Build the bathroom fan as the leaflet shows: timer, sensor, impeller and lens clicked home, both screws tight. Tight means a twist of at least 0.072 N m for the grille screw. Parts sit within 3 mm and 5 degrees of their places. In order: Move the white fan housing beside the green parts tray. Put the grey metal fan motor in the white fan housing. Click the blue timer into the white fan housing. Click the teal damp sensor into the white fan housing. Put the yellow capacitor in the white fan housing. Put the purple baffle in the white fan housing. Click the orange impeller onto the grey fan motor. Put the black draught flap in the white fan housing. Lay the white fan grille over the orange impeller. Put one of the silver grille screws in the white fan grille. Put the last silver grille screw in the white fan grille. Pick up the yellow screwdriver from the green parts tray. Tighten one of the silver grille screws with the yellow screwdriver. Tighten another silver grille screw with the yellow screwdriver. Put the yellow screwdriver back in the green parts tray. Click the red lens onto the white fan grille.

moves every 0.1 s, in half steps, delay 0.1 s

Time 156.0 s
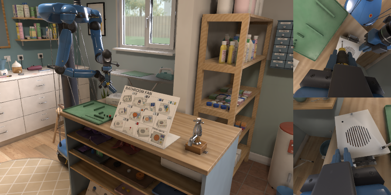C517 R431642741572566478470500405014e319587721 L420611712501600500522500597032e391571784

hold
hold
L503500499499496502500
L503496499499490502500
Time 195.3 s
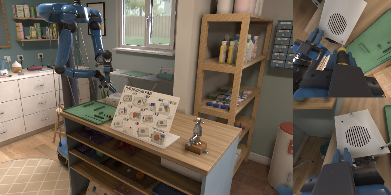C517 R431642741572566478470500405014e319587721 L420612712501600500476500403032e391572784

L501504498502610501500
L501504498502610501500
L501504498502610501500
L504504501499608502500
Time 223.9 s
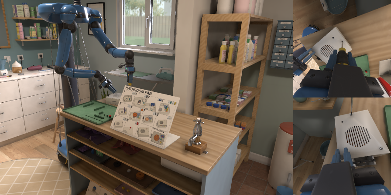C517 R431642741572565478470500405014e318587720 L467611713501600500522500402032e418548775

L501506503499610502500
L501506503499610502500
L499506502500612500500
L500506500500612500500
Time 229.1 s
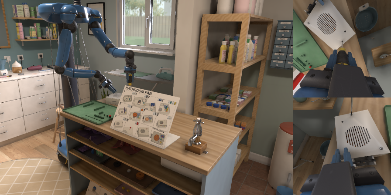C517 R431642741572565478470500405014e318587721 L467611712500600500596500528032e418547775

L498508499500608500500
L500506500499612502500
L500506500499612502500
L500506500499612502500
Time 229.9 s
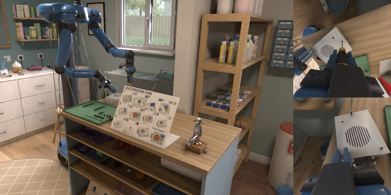C517 R431642741572565478470500405014e318587720 L467612713500600500522500402032e418548775

L501506503499612502500
L501506503499612502500
L502506501499612502500
L499506502500612500500
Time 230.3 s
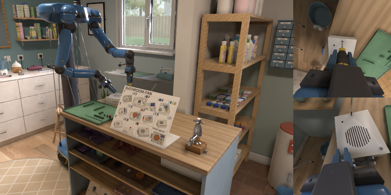C517 R431642741572565478470500405014e318587720 L467612713500600500442500418032e418548776

L500506500500612500500
L502506501500612500500
L501506498502610501500
L502506501500610500500
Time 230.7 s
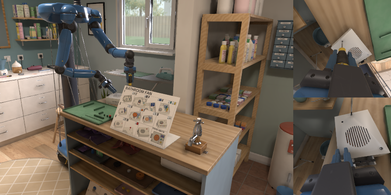C517 R431642741572565478470500405014e318587720 L467612713500600500401500489032e418548775

L500506500500612500500
L500506500500612500500
L503506499500612500500
L501506498500612500500
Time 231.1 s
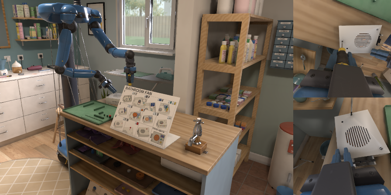C517 R431642741572565478470500405014e318587720 L467612713500600500425500566032e418547775

L501506498500612500500
L501506498500604500500
L501506498500564500500
L501506498500524500500
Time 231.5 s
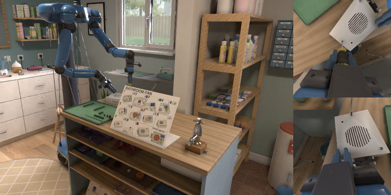C517 R431642741572565478470500405014e318587720 L467612713500600500492500600032e418547775

hold
hold
L501500503497496501500
L501496503497490501500
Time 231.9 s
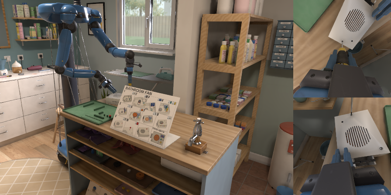C517 R431642741572565478470500405014e318587720 L467612712500600500496500600032e418547775

L501496498500484500500
L501498496502472501500
L499500502500440500500
L501498503500410500500
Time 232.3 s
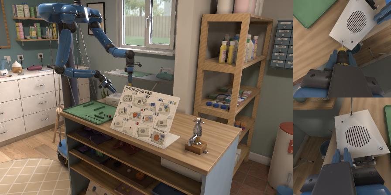C517 R431642741572565478470500405014e318587720 L467611712500600500476500597032e418547775

L499500502500398500500
L500500500500394500500
L499500502500394500500
L500498500500394500500
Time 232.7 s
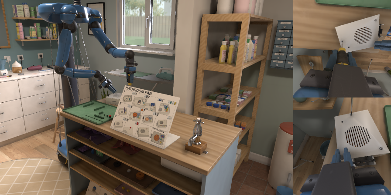C517 R431642741572565478470500405014e318587720 L467611713500600500415500552032e418548776

L499500502499394502500
L500500500499394502500
L498500499500392500500
L499500497502392501500
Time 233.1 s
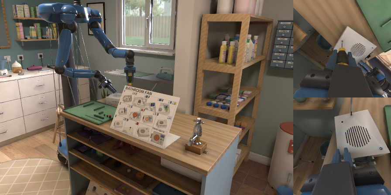C517 R431642741572565478470500405014e318587720 L467611713500600500403500474032e417549776

L500500500499394502500
L500500500499394502500
L498500499500394500500
L499500497502394501500
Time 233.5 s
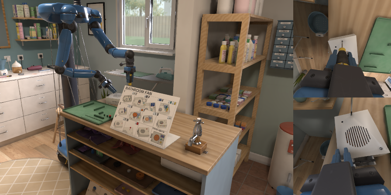C517 R431642741572565478470500405014e318587720 L467611713500600500453500412032e417549776

L498500499500394500500
L502500501499394502500
L503500499499394502500
L501500498500394500500
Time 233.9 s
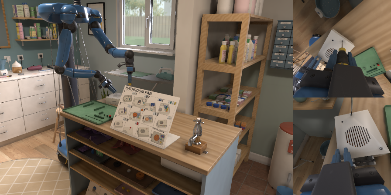C517 R431642741572565478470500405014e318587720 L467611713500600500531500405032e418548775

L501500498500394500500
L501500498500394500500
L501500498500392500500
L501500498500392500500
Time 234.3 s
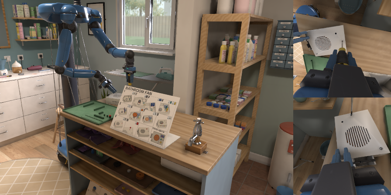C517 R431642741572565478470500405014e318587720 L467611712500600500591500458032e418547775

L501500498500394500500
L503500497500402500500
L501504498500438500500
L500508500498486499500
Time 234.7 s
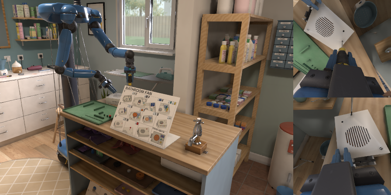C517 R431642741572565478470500405014e318587720 L467611712500600501595500530032e418546775

L498508499498544499500
L501508498499588502500
L500508500499608502500
L500506500499612502500
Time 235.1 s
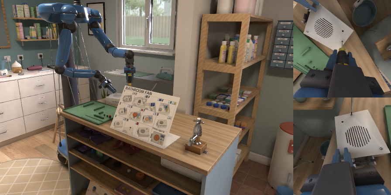C517 R431642741572565478470500405014e318587720 L467612712500600500600500491032e418547775

L500506500499612502500
L500506500499612502500
L497506501498610499500
L497506503498612499500
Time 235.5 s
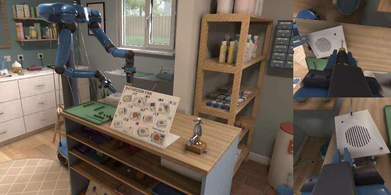C517 R431642741572565478470500405014e318587720 L467612712500600500560500420032e418548775

L502506501499612502500
L503506499501612503500
L499506502500612500500
L500506500500612500500
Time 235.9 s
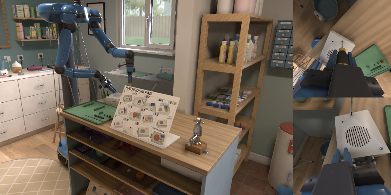C517 R431642741572565478470500405014e318587720 L467612713500600500480500402032e418548776

L499506502500612500500
L500506500500612500500
L500506500500612500500
L502506501500612500500
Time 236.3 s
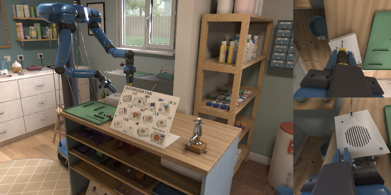C517 R431642741572565478470500405014e318587720 L467612713501600500414500449032e418548776

L502506501500612500500
L502506501500610500500
L503506499500612500500
L503506499500612500500
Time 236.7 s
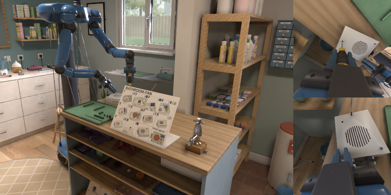C517 R431642741572565478470500405014e318587720 L467612713500600500404500530032e418548775

L503506499500612500500
L501506498500612500500
L501506496500610500500
L501506496500604500500
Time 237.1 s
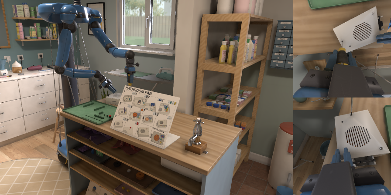C517 R431642741572565478470500405014e318587720 L467612713500600500458500591032e418546775

L500506500498566499500
L500506500498524499500
hold
hold
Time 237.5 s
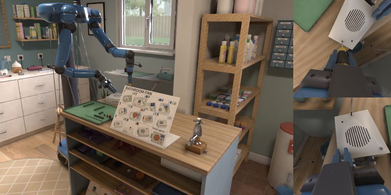C517 R431642741572565478470500405014e318587720 L467612713500600500496500600032e418547775

L501500498500496500500
L501496498500492500500
L500496500498484499500
L499498502498472499500
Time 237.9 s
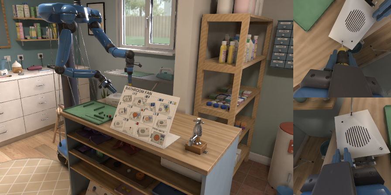C517 R431642741572565478470500405014e318587720 L467612712500600500491500600032e418548775

L503500503499440502500
L501500503499410502500
L500500500500396500500
L500500500502394501500
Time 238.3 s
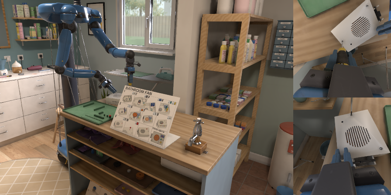C517 R431642741572565478470500405014e318587720 L467611713500600499442501582032e418548776

L501498498502394501500
L498500499500394500500
L498500499500394500500
L501500503499394502500
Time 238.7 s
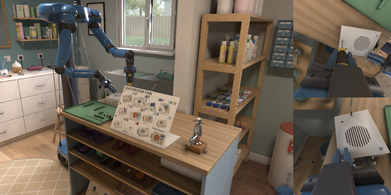C517 R431642740572565478470500405014e318587720 L467612713500600500401500514032e418548775

L500498500500394500500
L499500502500394500500
L498500499500394500500
L498500499500392500500
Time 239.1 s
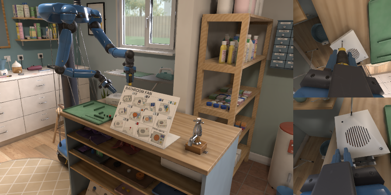C517 R431642741572565478470500405014e318587720 L467611713500600500421500438032e418548776

L499500497500392500500
L503500499499394502500
L501500498499394502500
L498500499500394500500
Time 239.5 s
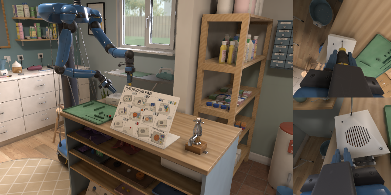C517 R431642741572565478470500405014e318587720 L467611713500600500491500400032e418548775

L500500500500394500500
L501500498500394500500
L501500498500394500500
L501500498500394500500
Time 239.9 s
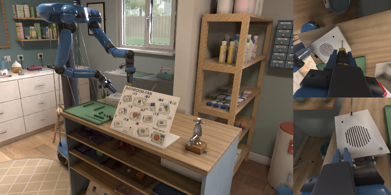C517 R431642741572565478470500405014e318587720 L467611712500600500566500425032e418547775

L501500498500394500500
L501500498500394500500
L500500500498392499500
L502500501497400501500
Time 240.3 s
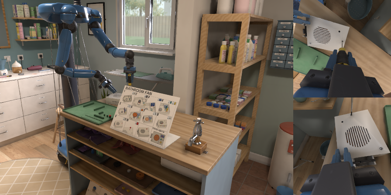C517 R431642741572565478470500405014e318587720 L467611712500600500600500497032e418548775

L504504500499440502500
L501510498500486500500
L499508497500538500500
L499508497500580500500
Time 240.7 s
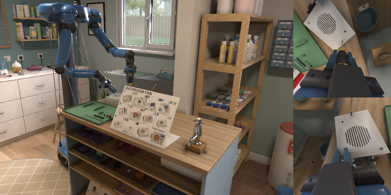C517 R431642741572565478470500405014e318587720 L467612712500600500596500528032e418546775

L501508498499598502500
L500506500499602502500
L499506502497602501500
L499506502497602501500
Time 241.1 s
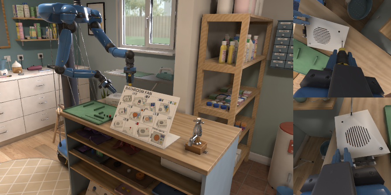C517 R431642741572565478470500405014e318587720 L467612712500600500591500458032e418547775

L498506499500602500500
L498506499500602500500
L500506500499602502500
L501506503499602502500
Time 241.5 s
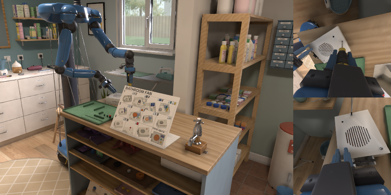C517 R431642741572565478470500405014e318587720 L467612713501600500536500407032e418547775

L497506501500602500500
L499506502500602500500
L501506503499604502500
L501506503499602502500
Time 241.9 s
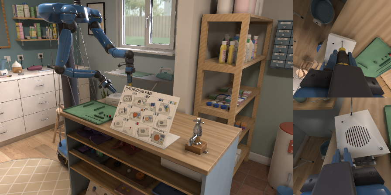C517 R431642741572565478470500405014e318587720 L467612713501600500461500408032e418548776

L500506500500602500500
L501506498502602501500
L501506498502602501500
L500506500500602500500
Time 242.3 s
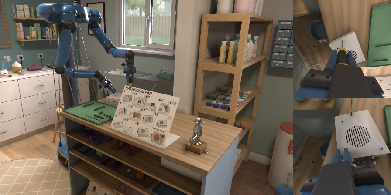C517 R431642741572565478470500405014e318587720 L467612713500600500408500460032e418547775

L500506500500602500500
L500506500500596500500
L500506500500562500500
L500506500500524500500
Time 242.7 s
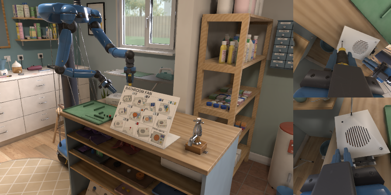C517 R431642741572565478470500405014e318587720 L467612713500600500404500528032e418547775

hold
hold
L504504501499500502500
R500504500 L504502501499498502500
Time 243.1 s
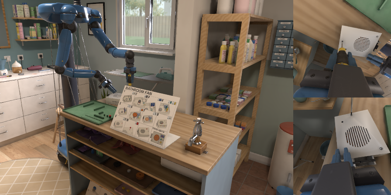C517 R431642741572565478470500405014e318587720 L467612713500600500405500531032e418547775

R500488500 L500500500500496500500
R501468498501500503500 L498498499501494498500
R507456494507504503500 L500494500500492500500
R511458489516508504531 L500492500500492500500
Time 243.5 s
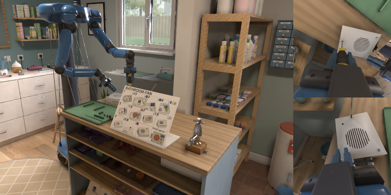C517 R432637740571567478469502405014e318587721 L467612713500600500404500527032e418548775

R518468486524512505500 L500484500500494500500
R524480482531514508500 L499478502498496499500
R529484481533516509500 L502482505488498502500
R529484481533518509500 L504492506481500505500
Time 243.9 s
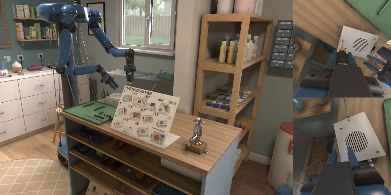C517 R437631736565575487459521411046e320588727 L467608713499600496403500523032e417551778

R527484481532518511500 L509504510471500508500
R527484481532518511500 L511514511466500510500
R526484482530520512500 L510520513464500510500
R526484482529520514500 L508518512465502508500
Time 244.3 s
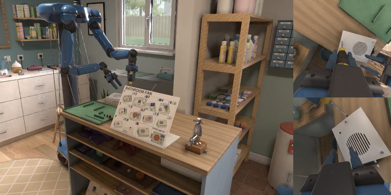C517 R443628732558581498444537426045e329590732 L470610715493596473403499524032e418560788

R525484480529520514500 L506518511465502508500
R525484480529520514500 L509518510464500510500
R527484481529520514500 L509518510464500510500
R527484481528522515500 L510516513464500510500
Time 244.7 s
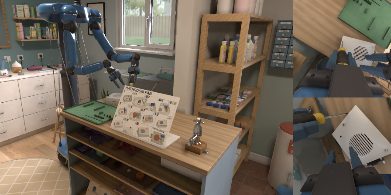C517 R449624728550586509430546445045e342591732 L471614717486584448403499525032e417568798

R527484481528522517500 L507516516463500507500
R525482480528522517500 L508514514465500508500
R525482480525522518500 L510512513469502507500
R527482481525520518500 L509510510474500507500
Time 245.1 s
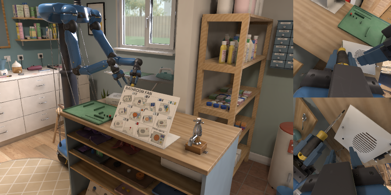C517 R455621723540589519417545468045e356590729 L474618720481567428403500525032e418571806

R527482481525520518500 L506508507481500505500
R525482480524522520500 L500504504488500502500
R524482482524522520500 L501500503494500500500
R524480482524522522500 L499502504496500500500
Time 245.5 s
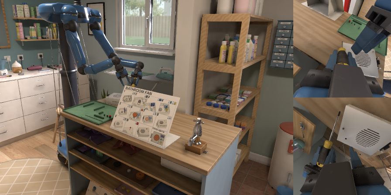C517 R461617719531590531407536490045e369587724 L474619721480559421403500525032e418572808

R525480480523522524500 L499500502
R527480481521522523500 L498500499
R527480481521522523500
R524482482519520523500
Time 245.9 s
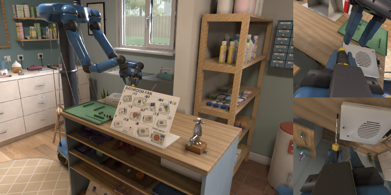C517 R466613714521588542402518511045e382581717 L474619722480558421403500525032e418572808

R522484483516518519500
R517484485514514518500
R512488492510510513500
R509492495505508509500
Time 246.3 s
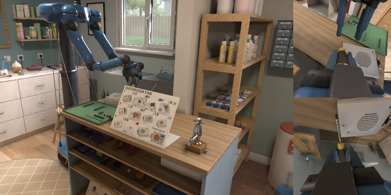C517 R470610711514586550403503523045e390575712 L474619721480558421403500525032e418572808

R503496497502504505500
R501498498
hold
R500498500500500500500
hold
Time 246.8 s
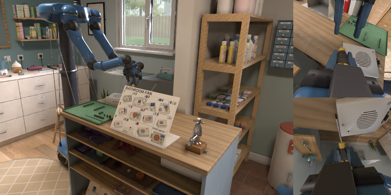C517 R471609711513585550403500525045e391574712 L474619721480558421403500525032e418572808

hold
R500500500
hold
hold
hold
L497498501
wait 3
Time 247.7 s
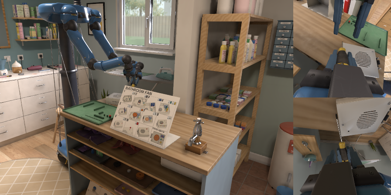C517 R471609711513585550403500525045e391574712 L474619722480558421403500525032e418572808

R501514509
R503530519
R504536523500502500500
R504536523
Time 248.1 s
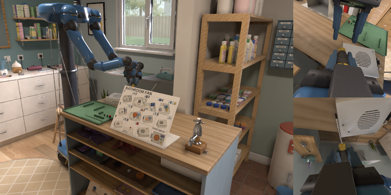C517 R472614714513585550403500525045e390575713 L474619722480558421403500525032e418572808

R505534521
R503530519
R502526516
R504520512
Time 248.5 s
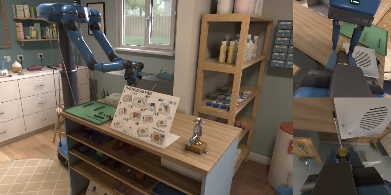C517 R473621718513585550403500526045e390576715 L474619722480558421403500525032e418572808

R502510507
R499502502
hold
R500500500500500500460
R500500500500500500460
R500498500500500500460
